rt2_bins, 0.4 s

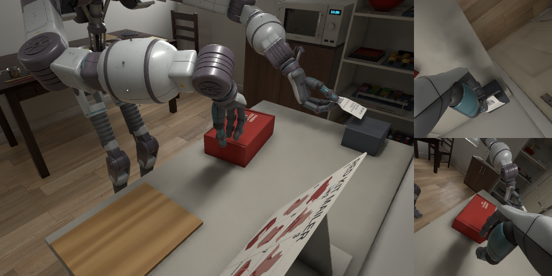R 834 -131 135, 0 -4 -100, -17 98 -4, 29, tips 21 33 153, 30 82 154, 6 83 154. L 961 295 130, 100 1 -6, 6 1 100, 0, tips 21 -51 153, 30 -67 154, 6 -68 154. Base. Camera 1247 -659 565, -57 61 -54, 74 67 -2

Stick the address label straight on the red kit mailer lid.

0 128 128 128 128 128 128 193 128 128 128 128 128 128 128 128 128 64 88 131 123 135 135 255 128 125 127 128 129 127 128 129 127 128 128 128
